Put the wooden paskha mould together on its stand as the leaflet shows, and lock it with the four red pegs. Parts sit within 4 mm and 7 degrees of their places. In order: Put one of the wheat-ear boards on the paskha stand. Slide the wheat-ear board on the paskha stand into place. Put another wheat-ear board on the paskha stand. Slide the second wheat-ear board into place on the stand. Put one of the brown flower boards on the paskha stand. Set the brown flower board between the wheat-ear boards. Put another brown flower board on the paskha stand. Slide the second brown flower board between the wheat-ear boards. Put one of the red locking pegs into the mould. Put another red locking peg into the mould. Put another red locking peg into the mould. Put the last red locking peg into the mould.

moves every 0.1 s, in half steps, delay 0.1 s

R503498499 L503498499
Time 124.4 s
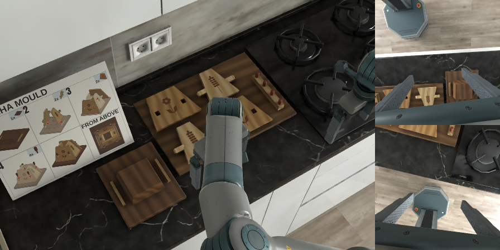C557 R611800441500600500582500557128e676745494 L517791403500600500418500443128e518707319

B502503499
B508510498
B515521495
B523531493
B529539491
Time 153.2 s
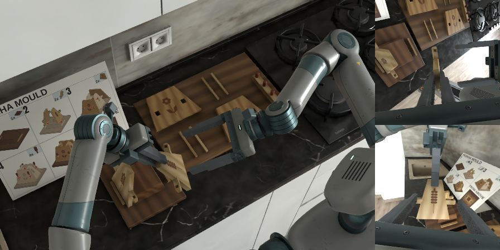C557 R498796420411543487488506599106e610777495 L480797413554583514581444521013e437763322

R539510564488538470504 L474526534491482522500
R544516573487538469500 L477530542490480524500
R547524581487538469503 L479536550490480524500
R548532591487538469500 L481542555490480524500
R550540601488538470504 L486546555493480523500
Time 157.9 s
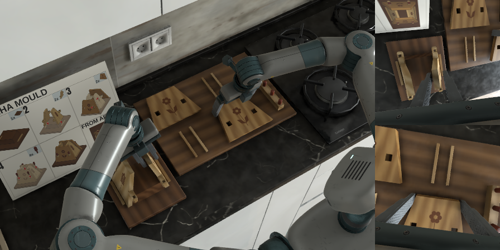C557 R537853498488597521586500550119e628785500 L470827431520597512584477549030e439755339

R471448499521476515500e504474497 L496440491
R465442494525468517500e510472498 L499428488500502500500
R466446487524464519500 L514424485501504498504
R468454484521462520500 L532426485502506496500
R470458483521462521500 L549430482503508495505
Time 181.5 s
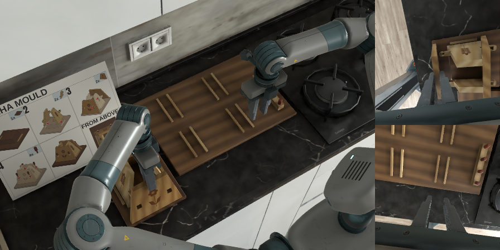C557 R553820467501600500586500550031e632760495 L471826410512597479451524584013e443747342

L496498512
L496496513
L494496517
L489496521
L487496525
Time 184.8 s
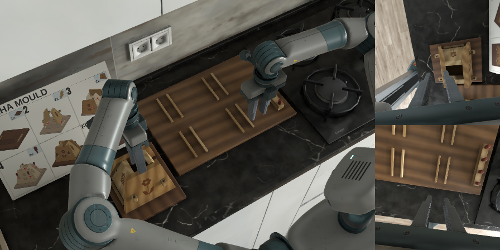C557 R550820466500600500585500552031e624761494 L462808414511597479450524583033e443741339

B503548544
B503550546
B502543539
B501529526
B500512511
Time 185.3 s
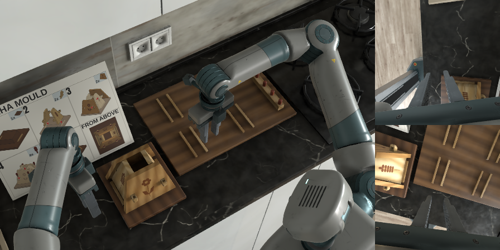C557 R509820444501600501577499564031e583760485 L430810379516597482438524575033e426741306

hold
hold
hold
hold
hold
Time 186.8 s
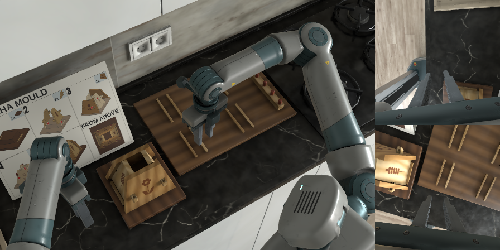C557 R513822450501600500578499563031e591764488 L430809378515597481437524574033e426741305

R576522616500508500500e606532521
R574522615502508501500
R575520614502506501500
R574520615502506501500
R574522615500506500500
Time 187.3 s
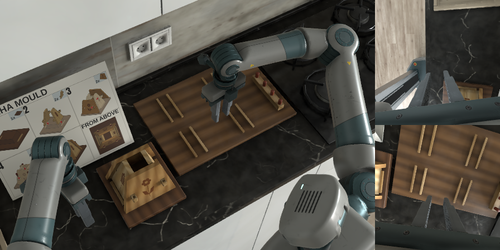C557 R527826474500600500581500559031e612771492 L431809378515597481437524574033e426741305

R574522615501506498500
R576522616501506498500e572526498
R574522615503506499500e567522496
R575522614502506501500e561522495
R575522614502506501500e552522495
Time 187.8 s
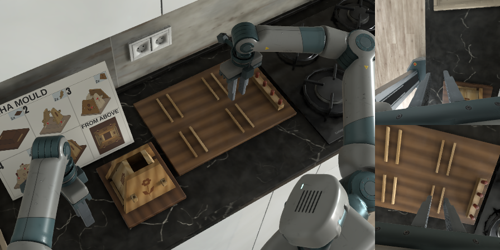C557 R542831498500600499583500555031e628777491 L431809378515597481437524574033e426741305

R575522614502506501500
R574522615503506499500
R572522612503506499500
R567518603503506499500
R547512571
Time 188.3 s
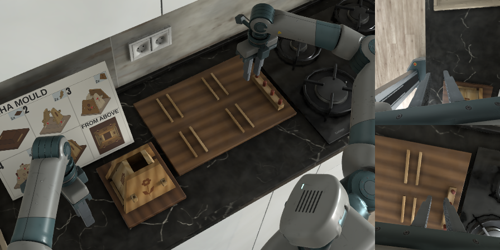C557 R557836521500600499586501552031e636781490 L431809378515597481437524574033e426741305

R526506538
hold
hold
hold
R501496498500500500500
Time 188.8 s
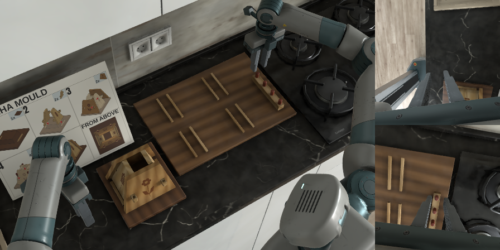C557 R561838529500600500586500551031e637782490 L431809378515597481437524574033e426741305

hold
hold
hold
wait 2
R498498495
hold
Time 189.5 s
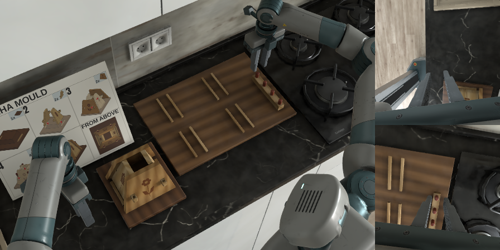C557 R561837529500600500586500551031e637782490 L431809378515597481437524574033e426741305

hold
hold
hold
R501522498
R501546498500500500494
R501558498
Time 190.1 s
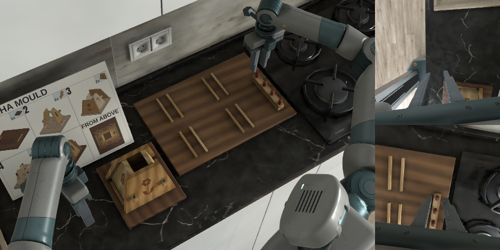C557 R561840528500600500586500551027e637783490 L431809378515597481437524574033e426741305

R501554498
R499534497
hold
R500504496
R501500498502500501474
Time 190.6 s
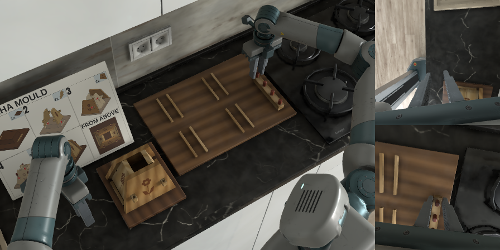C557 R561848528500600500586500551025e637786490 L431809378515597481437524574033e426741305

hold
R501498498500500500500
hold
hold
hold
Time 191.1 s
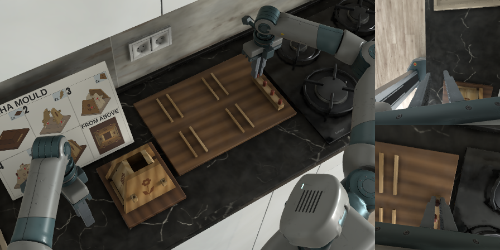C557 R561848528500600500586500551011e638786490 L431809378515597481437524574033e426741305

R499464497e491478500
R496434496
R474410480
R447408462
R418420445
R399434434
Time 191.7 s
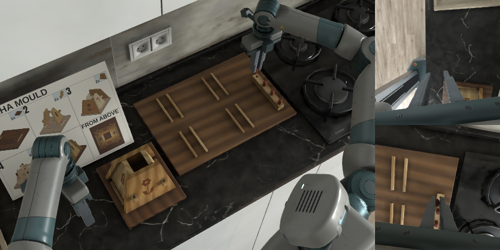C557 R556835525500600500586500551011e632779491 L431808378515597481437524574033e426741305

R387448426
R385456422
R383464421e398468503
R383468421
R381470420
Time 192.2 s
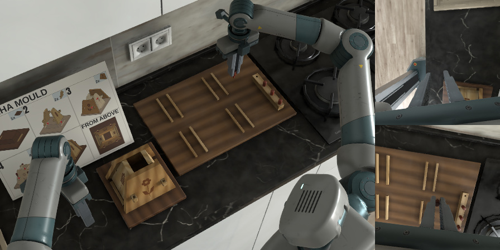C557 R533825510500600500586499551011e613772492 L431809378515597481437524574033e426741305

R382474419
R379478420
R381480420
R382482419e379478473
R383484417e382478468
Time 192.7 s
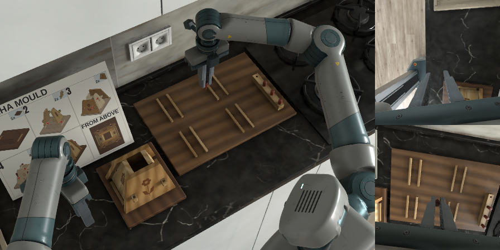C557 R508820494501600500586499551011e590768489 L431809378515597481437524574033e426741305

R383484417
R383486417
R383488417
R384492415
R384494415
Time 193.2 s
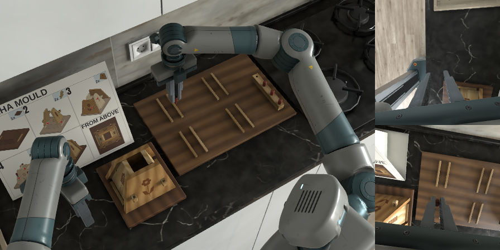C557 R487818479501600500586499551011e570765482 L431809378515597481437524574033e426741305

R385496413
R385498411
R388500411
R392504408
R394510407
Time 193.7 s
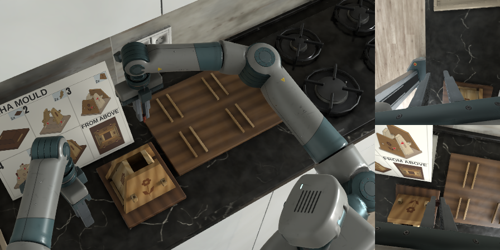C557 R460817460501600500586499551011e541764464 L430809378515597481437524574033e426741305

R402516406
R412524407
R436530417
R463534430
R491538446
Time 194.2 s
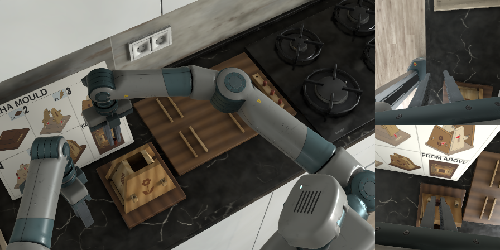C557 R442822441501600500586499551011e525768447 L430809378515597481437524574033e426740305

R507538459
R513528475e504508506
Re502502501
hold
hold
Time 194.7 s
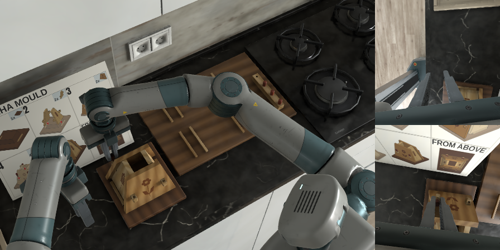C557 R442828435500600500586500551011e526769448 L431809378515597481437524574033e426741305

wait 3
R504498500
R506498501
hold
R506500501
hold
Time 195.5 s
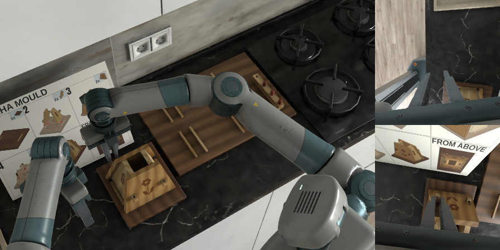C557 R442828435500600500586500551011e526769449 L431809378515597481437524574033e426741305

hold
R504498500
hold
R504500500
R504506500
R504514500
R504522500
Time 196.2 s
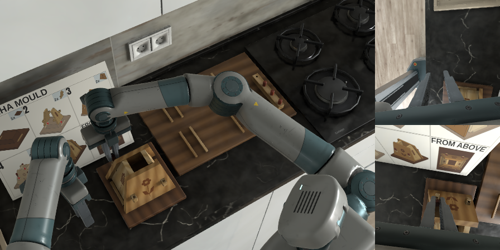C557 R442829435500600500586500551011e526769449 L431809378515597481437524574033e426741305

R503528499
R502532501
R503528499
R504518500
hold
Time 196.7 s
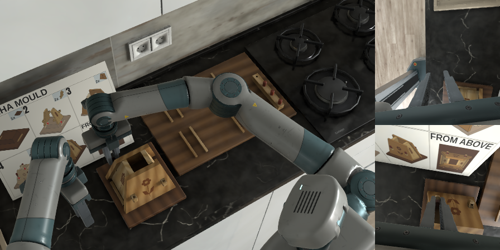C557 R442835435500600500586500551011e526773450 L431809378515597481437524574033e426741305

R503502499
hold
hold
R503500499500500500517
hold
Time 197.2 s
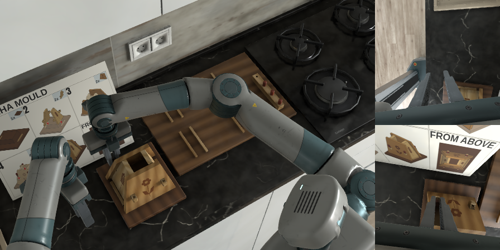C557 R442836435500600500586500551011e526773450 L431809378515597481437524574033e426741305

hold
hold
R504494500
R499470502
R496444507
R500426522
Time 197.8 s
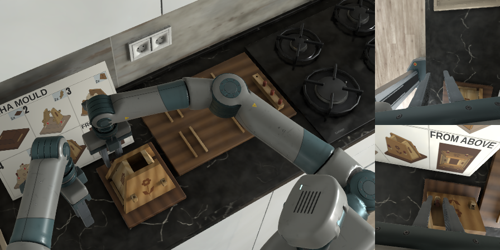C557 R442834435500600500586500551028e526771449 L431809378515597481437524574033e426741305

R513426545
R542442568
R573460581
R598478587
R610488584
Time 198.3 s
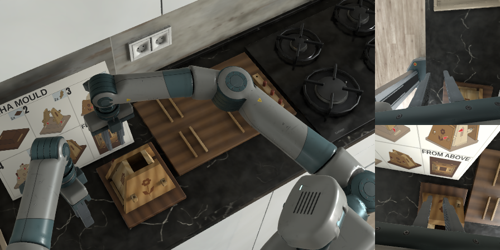C557 R448822446500600500586500551028e535766458 L430809378515597481437524574033e426741305

R616498580
R618502577
R619508575
R620510573500500500503
R623512572
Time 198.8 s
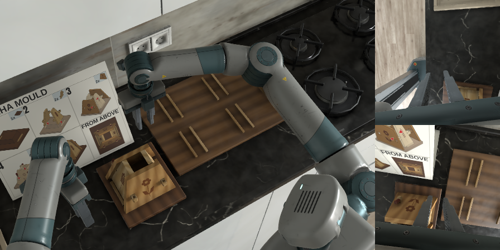C557 R471822463499600500586500551028e557766476 L431809378515597481437524574033e426741305

R623512572
R623514571e611512551
R622514570
R623514568
R623516568
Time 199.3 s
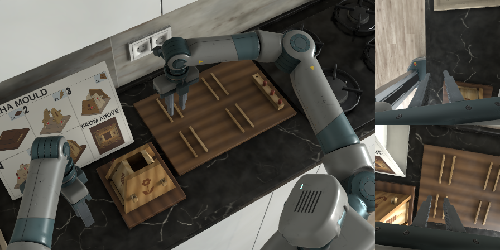C557 R495825478499600501586501551031e582769487 L431809378515597481437524574033e426741305

R623518568
R623518566
R623518566e615520515
R623518566
R623518566
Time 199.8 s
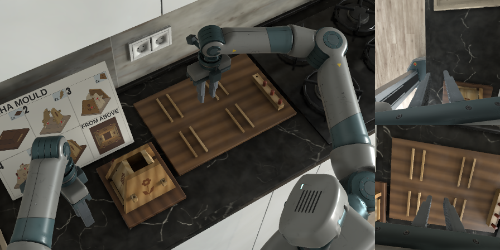C557 R519829492499600500586501551031e607773492 L431809378515597481437524574033e426741305

R622518565
R623520563
R623520563
R623520563e598520487
R623520563501502498500
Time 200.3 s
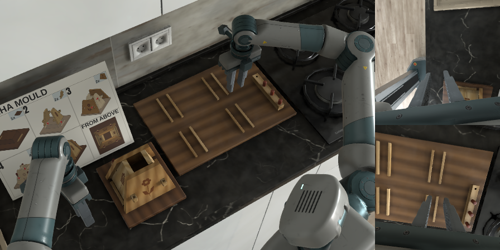C557 R544833506499600500586501551031e630779491 L431809378515597481437524574033e426741305

R623520563
R620520560
R589514545
hold
hold
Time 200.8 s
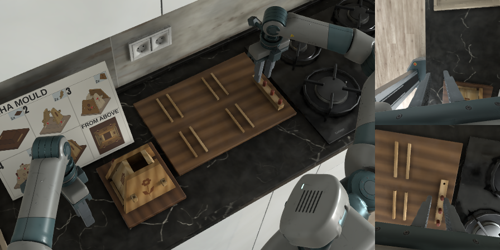C557 R566838518499600500587501550031e646783487 L431808378515597481437524574033e426741305

hold
R501498498
hold
hold
hold
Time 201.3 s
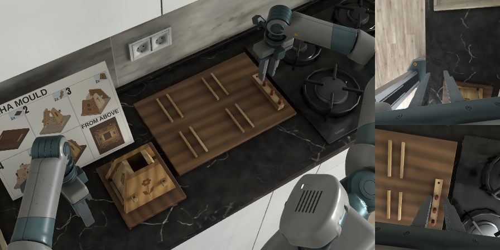C557 R567838519500600500587500550031e646783487 L431809378515597481437524574033e426741305

R499498497
R497498496
hold
hold
hold
R499522497
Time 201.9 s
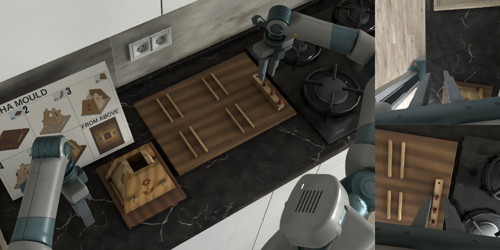C557 R567838518500600500587500550031e646783487 L431809378515597481437524574033e426741305

R499544497498498499495
R499558497
R500552500
R501534498
hold
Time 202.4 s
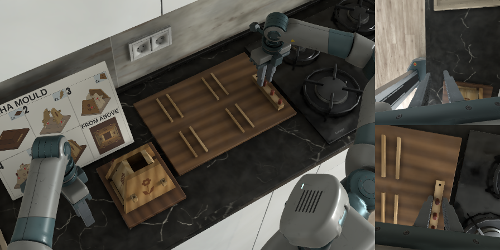C557 R567847518500600499586500551026e646786488 L431809378515597481437524574033e426741305

hold
R501500498502500501474
hold
hold
hold
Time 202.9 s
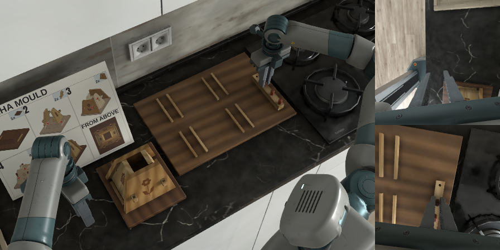C557 R567848518500600500586500551011e646787488 L431809378515597481437524574033e426741305

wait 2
R501466498e493482501
R496436496
R472410484
R445408468
R416418454
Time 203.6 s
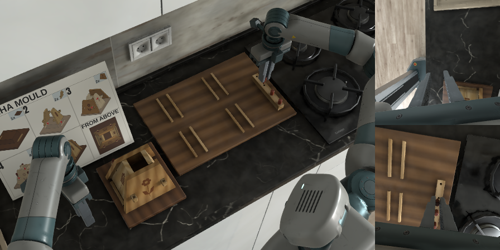C557 R563837517500600500586500551011e643782488 L431808378515597481437524574033e426741305

R396432444
R385446438e397462518
R379454433e393460513
R377460432e388462509
R378466430e386468505
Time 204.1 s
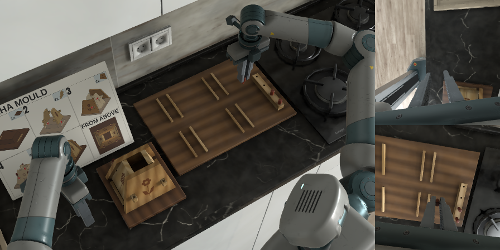C557 R541825505500600500586500551011e623774491 L431809378515597481437524574033e426741305

R377470432e381472501
R377474429499500502500e379474496
R377476429e377476490
R377480429e376478485
R377482428e372480479
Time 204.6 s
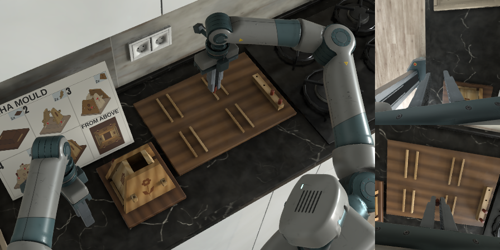C557 R515820491500600500586500551011e599768490 L431809378515597481437524574033e426741305

R378484426e373482472
R378488426e374486466
R379490424
R380494422
R381496420
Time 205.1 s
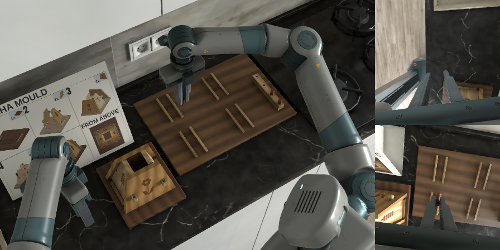C557 R490818476500600500586500551011e574764483 L431809378515597481437524574033e426741305

R384500420
R387506417
R397514415
R409520414
R436528421
